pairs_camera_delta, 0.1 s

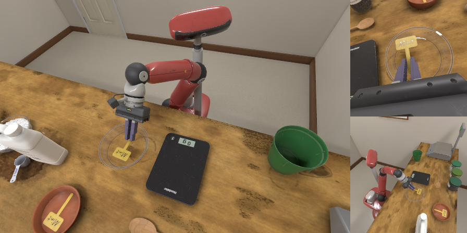R -163 74 611, -18 95 26, -91 -26 31, 10. Camera 1499, -11 -58 -81

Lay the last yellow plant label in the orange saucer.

position x=-2 y=-6 z=-9 rotation rx=+0.0 ry=+0.0 rz=+0.0 grip=-2
